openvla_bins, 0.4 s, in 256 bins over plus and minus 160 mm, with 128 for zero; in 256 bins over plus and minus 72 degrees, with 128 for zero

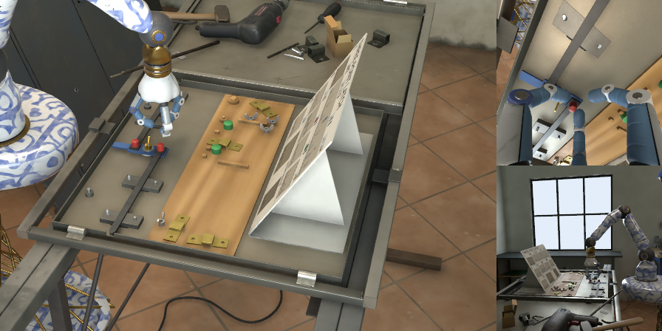R -198 -85 1878, -2 79 61, 99 12 -12, 30, tips 0 -23 132, 20 12 132, -20 11 133. Base. Camera 2024, 1 -80 -61

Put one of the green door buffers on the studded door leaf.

203 112 155 128 115 119 54 128 128 128 128 128 128 128 128 128 128 128 128
